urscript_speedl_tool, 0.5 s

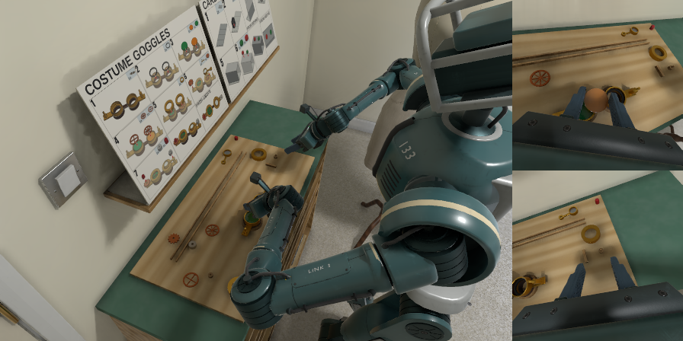R 124 806 915, -57 76 31, 47 -1 88, 47. L -7 830 680, -43 72 55, 78 -1 62, 43. Base. Camera 911, 0 71 70, 100 0 0

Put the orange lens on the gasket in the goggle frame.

speedl(in_tool([0.000, 0.000, 0.000, 0.00, 0.00, 0.00]), a=5) # right
rq_move(146) # right
speedl(in_tool([-0.021, 0.074, 0.014, -0.09, 0.02, 0.09]), a=5) # left
rq_move(161) # left
set_base([0.000, 0.000, 0.000])
